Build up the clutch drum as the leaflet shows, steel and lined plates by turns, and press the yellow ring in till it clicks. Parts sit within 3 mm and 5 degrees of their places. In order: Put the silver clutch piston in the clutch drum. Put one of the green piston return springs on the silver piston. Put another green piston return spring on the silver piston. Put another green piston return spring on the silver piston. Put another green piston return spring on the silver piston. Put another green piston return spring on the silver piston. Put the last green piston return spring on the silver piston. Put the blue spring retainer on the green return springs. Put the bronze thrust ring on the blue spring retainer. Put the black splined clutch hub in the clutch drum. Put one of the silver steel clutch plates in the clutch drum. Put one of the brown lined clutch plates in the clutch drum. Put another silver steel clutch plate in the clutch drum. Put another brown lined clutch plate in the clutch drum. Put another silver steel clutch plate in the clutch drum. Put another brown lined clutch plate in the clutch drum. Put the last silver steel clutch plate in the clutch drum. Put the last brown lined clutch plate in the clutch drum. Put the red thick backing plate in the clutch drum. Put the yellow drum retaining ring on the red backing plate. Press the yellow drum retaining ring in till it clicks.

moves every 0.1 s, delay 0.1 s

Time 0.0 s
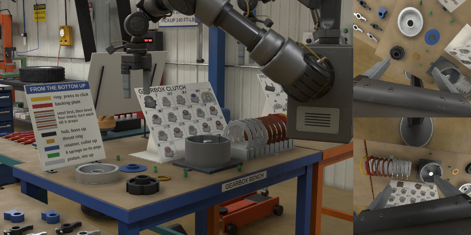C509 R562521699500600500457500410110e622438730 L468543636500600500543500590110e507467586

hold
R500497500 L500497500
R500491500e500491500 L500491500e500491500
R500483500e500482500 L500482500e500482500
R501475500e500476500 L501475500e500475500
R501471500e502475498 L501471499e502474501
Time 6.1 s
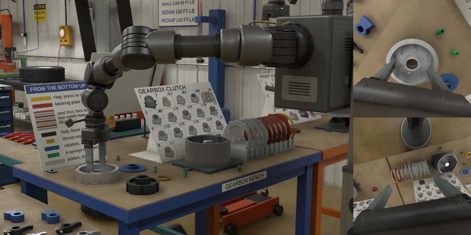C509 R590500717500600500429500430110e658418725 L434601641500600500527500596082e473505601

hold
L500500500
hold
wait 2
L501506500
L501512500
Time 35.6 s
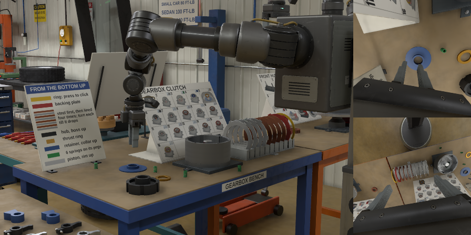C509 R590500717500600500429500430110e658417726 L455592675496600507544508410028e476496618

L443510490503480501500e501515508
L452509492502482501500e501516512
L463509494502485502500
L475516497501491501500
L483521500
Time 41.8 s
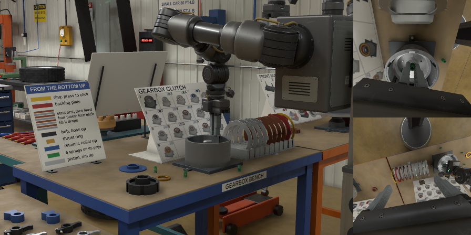C509 R591501717500600500429500430110e658418725 L533584690500600500553500415011e494490653

L500533500
L500532500
L501525500
L501517500
L500512500
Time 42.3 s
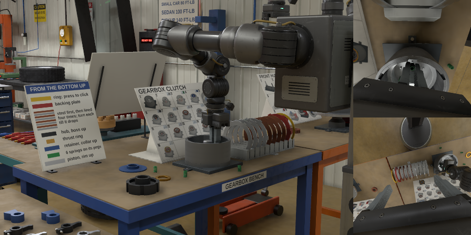C509 R590501717500600500429500430110e658418725 L534598691500600500553500415011e494500655

L500511500e501504502
L500507500e502502502
L500503500
hold
L500500500
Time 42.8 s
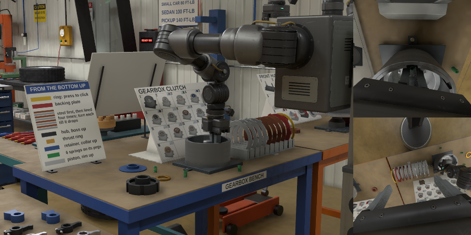C509 R591501717500600500429500430110e658418725 L534602691500600500553500415011e495502655

hold
hold
L500500500500500500510
hold
hold
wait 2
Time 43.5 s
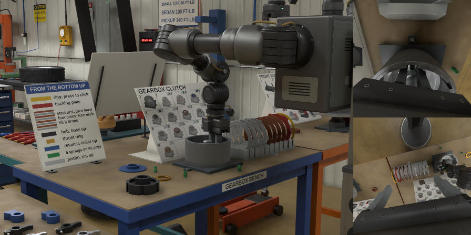C509 R591501717500600500429500430110e658418725 L534602691500600500553500415021e495502655

L500500500
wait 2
L500488500
L500475500
L500462500
L500459499
L500462500
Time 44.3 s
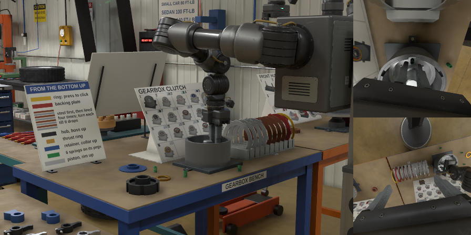C509 R591501717500600500429500430110e658418725 L534589691500600500553500415021e494493654

L500471500
L500484500
hold
hold
hold
R500498500e500497500 L500498500e501495501
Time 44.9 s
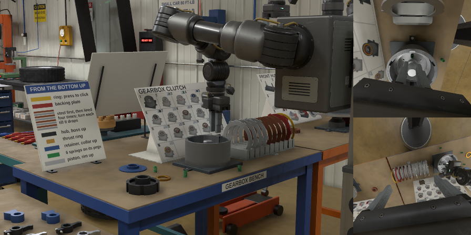C509 R591501717500600500429500430110e658418725 L534582691500600500553500415021e494487652

R500492500e500491500 L500492500e501489501
R500483500e500483500 L500483500e501481501
R500476499e501478499 L501475500e500476500
R501472499e501476498 L501472499e500474499
R501473499e501476499 L500473500e500475499
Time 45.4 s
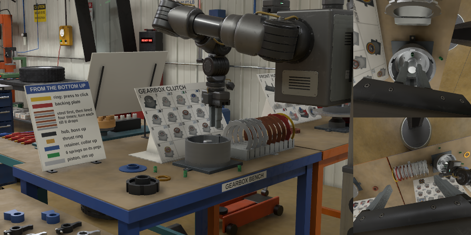C509 R590493717500600500429500430110e658410725 L534574691500600500553500415021e494478652

R500475500e500476500 L500475500e500476500
R499476500e500477500 L500476500e500476500
R499478501e500477500 L500478500e500477500
R500482500e499478502 L500483500e500481501
R501489500e498484503 L500490500e500488502
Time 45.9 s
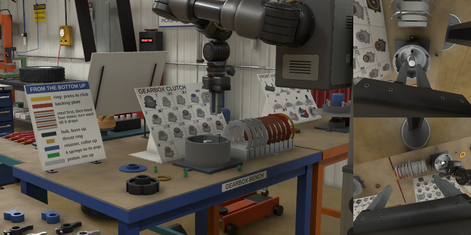C509 R590481717500600500429500430110e658399725 L534562691500600500553500415021e494467652

hold
R500500500
hold
hold
hold
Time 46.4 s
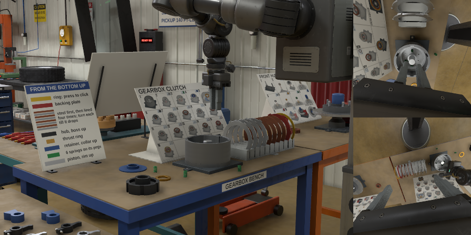C509 R590480717500600500429500430110e658397725 L534561691500600500553500415021e494466653

L489506493500500500507
L477515486500501500500
L465523479
L460526476500501500500
L457527475
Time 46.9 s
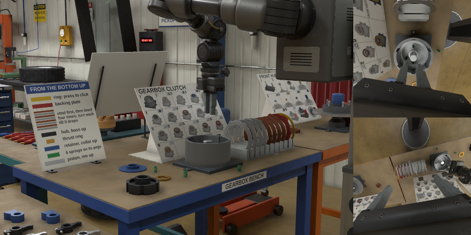C509 R591480717500600500429500430110e658397725 L527566686500600500552500415021e489469647

L458527475500501500500
L458527476e482514466
L459527476500501500500
L458527475500501501500
L458527475
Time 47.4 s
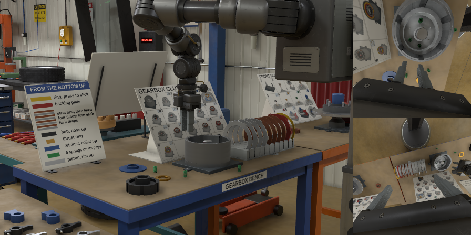C509 R591480717500600500429500430110e658397725 L506579674500600500551500414028e479478630

L458527475500501500500
L459527476501501500500
L464526479
L470527482500501501500e497521481
Re500499500 L481527489e499523489
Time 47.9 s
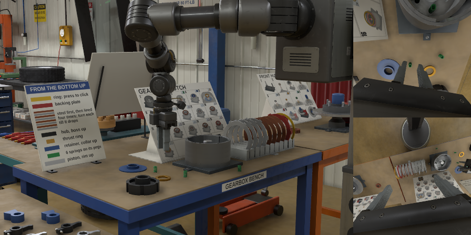C509 R590480717500600500429500430110e658397726 L485594662500600500549500413028e475488613

L490527494
L497519498
hold
hold
hold
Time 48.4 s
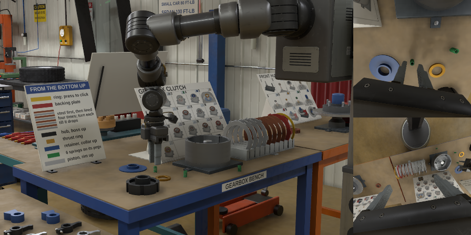C509 R590480717500600500429500430110e658397725 L481603659500600500549500413028e475494613

hold
hold
L500505500
L500510500
L501514500
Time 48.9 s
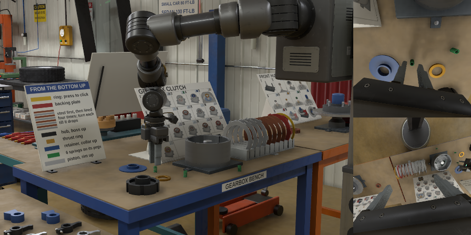C509 R591480717500600500429500430110e658397725 L481605659500600500549500413028e475496613

L501513501
L501509501
L500504501
L500501500
hold
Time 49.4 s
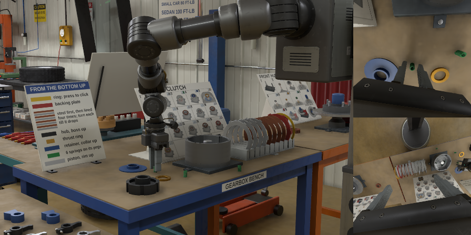C509 R590480717500600500429500430110e658397725 L481608660500600500549500413028e476498614

L500500499500500500472
hold
hold
hold
hold
hold
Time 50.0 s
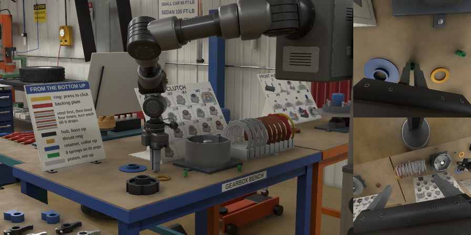C509 R591480717500600500429500430110e658397725 L481608660500600500549500413011e476498614

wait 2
L500491500
L501481500
L503469502
L508463503500501500500
L519463507500506500500e498474503
Re500500500 L531467511500511500500
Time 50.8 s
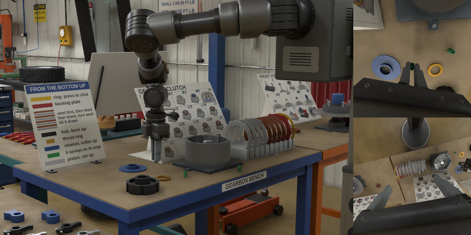C509 R590480717500600500429500430110e658397725 L483596660499600500548500412011e474489612

L540470515499514499500
L545471519499514499500
L548478519499514500500
L550483519500515500500
L551489519500516500500
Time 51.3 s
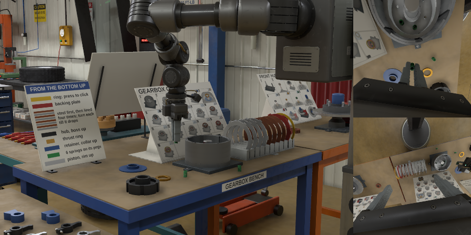C509 R591480717500600500429500430110e658397725 L503583668499600500527500404011e478482626

L551494518500516499500
L548497518500514499500
L544499517500513500500e520499539
L538500515500511500500
L533500513500509500500
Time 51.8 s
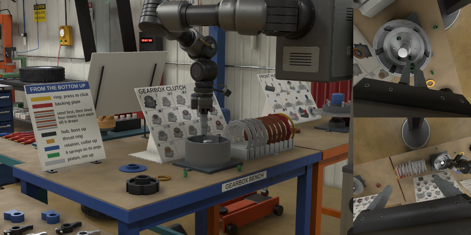C509 R591480717500600500429500430110e658396725 L526581677500600500502500400011e487481645

L525501509500507499500
L517503506500505499500
L509506503500503500500
L505508502
hold
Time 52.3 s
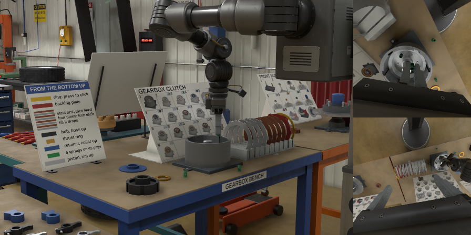C509 R591480717500600500429500430110e658396725 L536582681500600500493500400011e492484652

hold
hold
hold
hold
L500513500
L500525500
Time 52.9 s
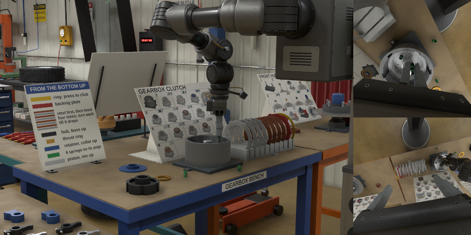C509 R591480717500600500429500430110e658396725 L536584681500600500493500400011e492485652

L500534499
L499532500
L499526499
L500518500
L500513499
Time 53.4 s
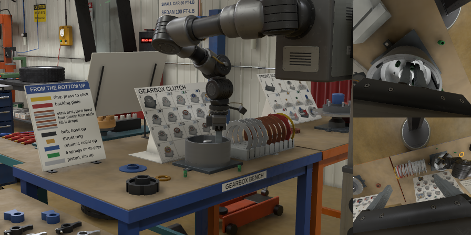C509 R590480717500600500429500430110e658396725 L536598681500600500493500400011e493497652

L500510500
L500507500
L500504500
hold
hold
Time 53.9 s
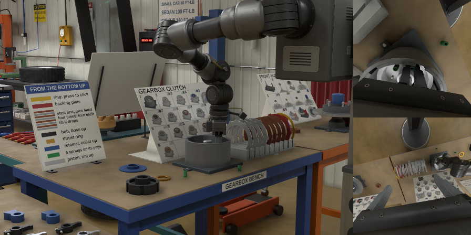C509 R590480717500600500429500430110e658396725 L536601681500600500493500400011e494499652

L500500500500500500510
hold
hold
hold
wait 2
L500484500e498484502
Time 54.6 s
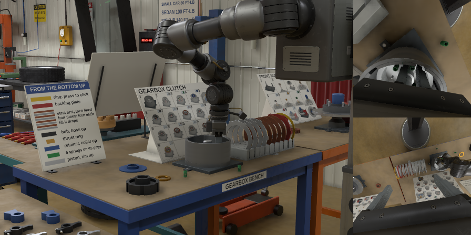C509 R591480717500600500429500430110e658396725 L536601681500600500493500400021e494499652

L500468499500500500507
L496454496
L492454489500499500500
L483465480500493500500
L476481470500486500500
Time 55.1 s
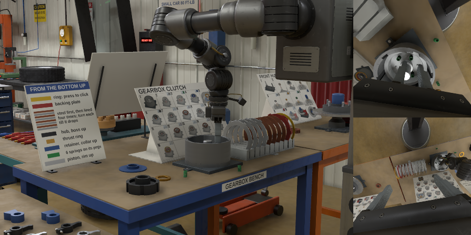C509 R591480717500600500429500430110e658397725 L534584678500600500494500400028e489484648

L469494463499481499500e474493458
L465501459500480499500e473496450
L465509458500481500500
L467516458500482500500
L468524460499482500500
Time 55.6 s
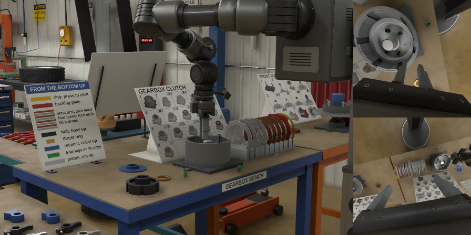C509 R590480717500600500429500430110e658397725 L519583660500600501524501403028e477484624

L470528464499482500500
L476529472500485500500
L483527480500488500500
L490527488
L495527493
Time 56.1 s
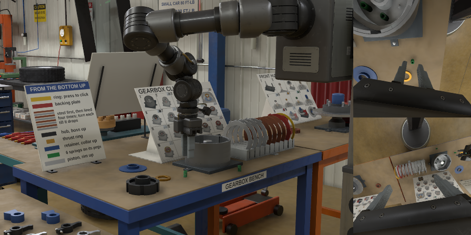C509 R590480717500600500429500430110e658397725 L507595646500600500547500412028e474492607

L498519497500500501500
L499508499
hold
hold
hold
L500505501
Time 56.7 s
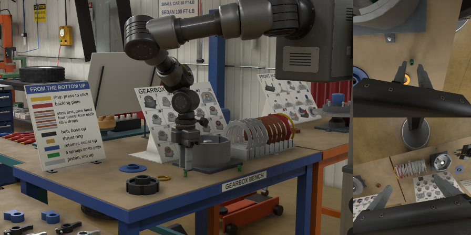C509 R591480717500600500429500430110e658397725 L506603644500600500549500413028e474498606

L500510501e501505503
L500514501e502508504
L500512501e502508503
L500509501e501505502
L500504500
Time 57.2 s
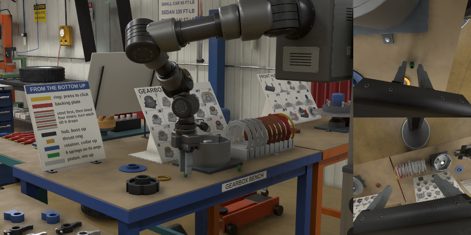C509 R590480717500600500429500430110e658397725 L506608645500600500549500413028e475501607

hold
hold
L500500500500500500472
hold
hold
hold
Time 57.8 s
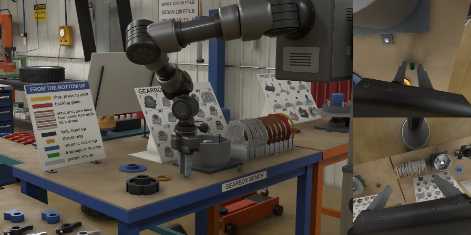C509 R591480717500600500429500430110e658397725 L506608645500600500549500413015e475501607

hold
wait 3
L500491500
L501480500
L503467502
L505462505500498500500
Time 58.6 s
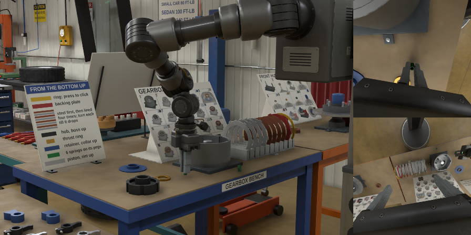C509 R590480717500600500429500430110e658397725 L506604645500600500549500413011e474497607

L507467507500492500500
L509478508500485499500
L512483511500480499500
L514483514500479500500e503488522
L516482515500479500500
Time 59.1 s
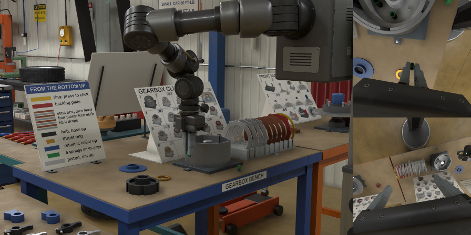C509 R591480717500600500429500430110e658397725 L510590649500600500566500425011e474489612

L515482515499480500500
L515484514499479500500
L513487514500479500500
L515489516500479500500
L517491522500480500500
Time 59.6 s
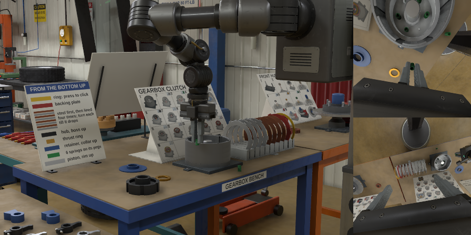C509 R591480717500600500429500430110e658397725 L517583655500600500586500449011e476485621

L517494525500480500500
L516497525500480499500
L515499523500481500500e510499525
L513500520500482500500e511498524
L511500517501484500500
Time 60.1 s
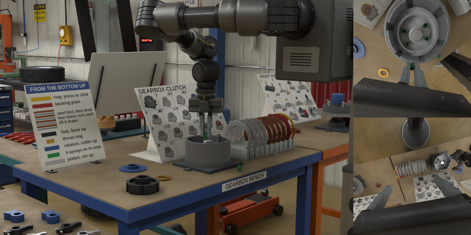C509 R591480717500600500429500430110e658397725 L524581666500600500598500481011e481484634

L509500515501487500500
L507500511500490500500
L505502508500493500500
L503505505500496500500
L502508503
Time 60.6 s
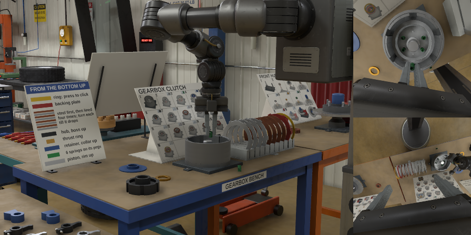C509 R591480717500600500429500430110e658397725 L529581673500600500600500502011e485485642

hold
hold
L500500500
hold
hold
L500512500
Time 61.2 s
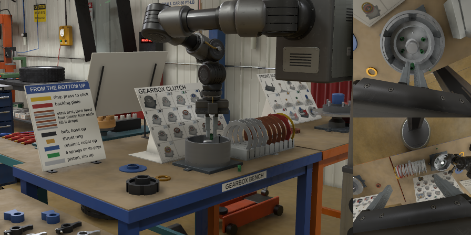C509 R591480717500600500429500430110e658397725 L529583674500600500600500503011e485487642

L500525500
L500533500
L500533500
L500526500500499500500
L500518500
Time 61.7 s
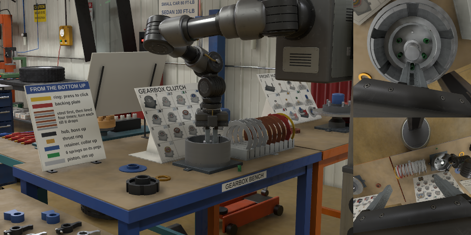C509 R590480717500600500429500430110e658397725 L529597674500600500600500503011e487498642

L500512500
L500511499
L500507500
L500504500
hold
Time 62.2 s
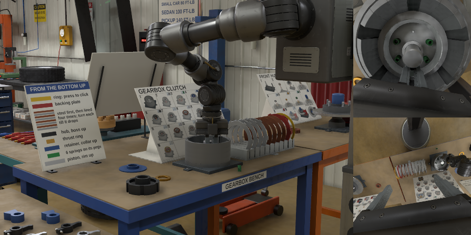C509 R591480717500600500429500430110e658397725 L529601674500600500600500504011e487501642

hold
L500500500500500500510
hold
hold
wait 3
L501483500e498484502
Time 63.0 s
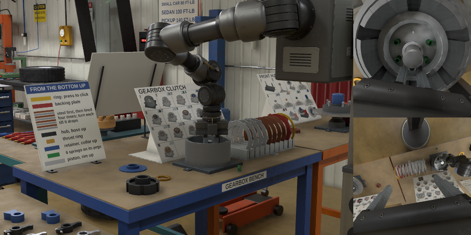C509 R591480717500600500429500430110e658397725 L529601674500600500600500504021e487501642

L501465499500501500507e496470502
L505450498e496461503
L512451493500503501500e500464506
L528465486500507503500e510475520
L543486479500511505500e526485540
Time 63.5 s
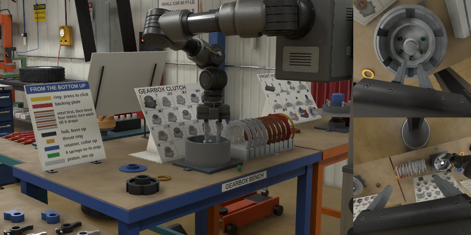C509 R590480717500600500429500430110e658397725 L531585673500600500600500502028e486489643

Re500500501 L550505475500514506500e542498554
L547517477500516506500e549512555
L534532482500515505500
L520539490501513505500
L508543494
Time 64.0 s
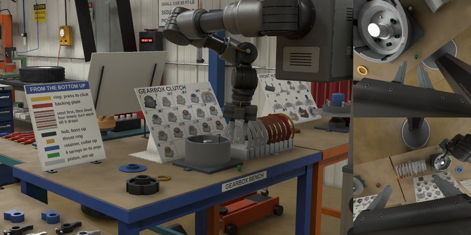C509 R591480717500600500429500430110e658397726 L551587663491600502597510479028e504490665

L502537497500503501500
L499523499
hold
hold
L501499500
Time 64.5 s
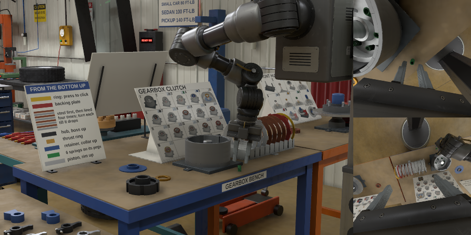C509 R590480717500600500429500430110e658397726 L553602662488599503596512473028e508505665

hold
hold
hold
hold
hold
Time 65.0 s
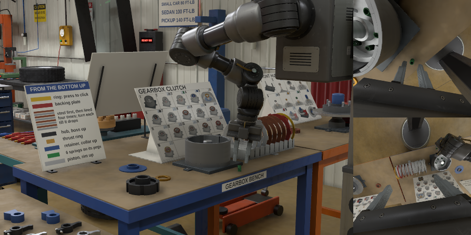C509 R590480717500600500429500430110e658397726 L553602662488599503596512473028e507505665

L500506501
L498512501
L497516501
L497515500
L498511500
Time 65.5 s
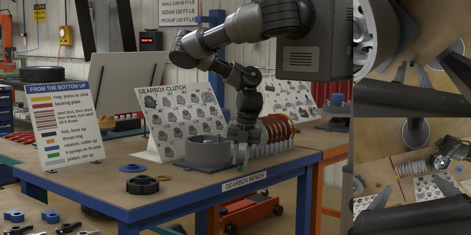C509 R591480717500600500429500430110e658397726 L552606662488599503596512473028e507509662

hold
hold
hold
L500500500500500500471
hold
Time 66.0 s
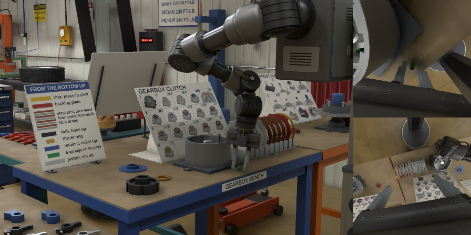C509 R591480717500600500429500430110e658397726 L552608662488599503596512473028e506510662

hold
hold
hold
hold
hold
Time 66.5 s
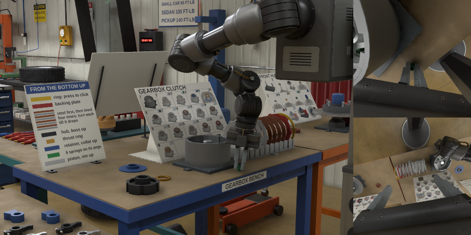C509 R591480717500600500429500430110e658397726 L552608662488599503596512473011e506510662

hold
L501492499
L502482499
L503470500e504473513
L501461501
L497454507500497499500
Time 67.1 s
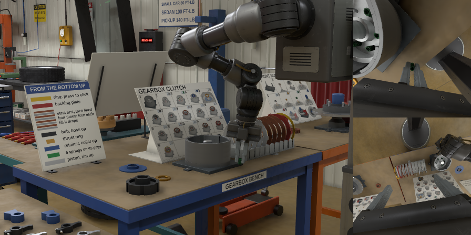C509 R591480717500600500429500430110e658397726 L553598662488599503596512473011e507501666

L489452513500493498500
L479460523499490496500
L471471530499489495500
L466485536499490495500
L464494538500491496500e480489478
